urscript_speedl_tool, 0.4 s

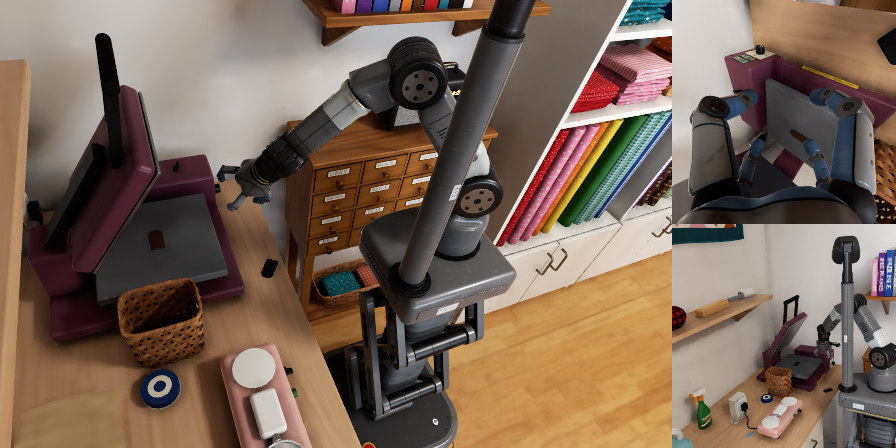R -138 695 763, -46 79 41, -29 31 -91, 76, tips 0 -45 123, 44 0 123, 0 44 123, -44 0 123. Camera 925, 8 71 70, 99 -12 0

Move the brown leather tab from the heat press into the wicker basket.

speedl(in_tool([-0.122, 0.203, 0.103, 0.09, -0.45, -0.57]), a=5)
rq_move(103)
set_thumb([0.000, 0.000, 0.000])
set_index([0.000, 0.000, 0.000])
set_middle([0.000, 0.000, 0.000])
set_ring([0.000, 0.000, 0.000])
